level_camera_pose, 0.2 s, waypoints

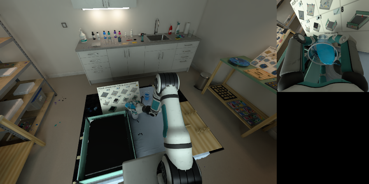R -63 809 637, -76 39 52, 32 92 -22, 61, tips 0 -38 146, 36 -11 146, 22 32 147, -23 31 146, -36 -11 146. Base. Camera 961, 0 70 72, 100 0 0
R484702409424539552532592478061t500500500i500500500m500500500r500500500l500500500 B500500500

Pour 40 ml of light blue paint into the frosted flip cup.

R484703409423536552530593480046t500506498i493502498m495492498r505493498l508502498
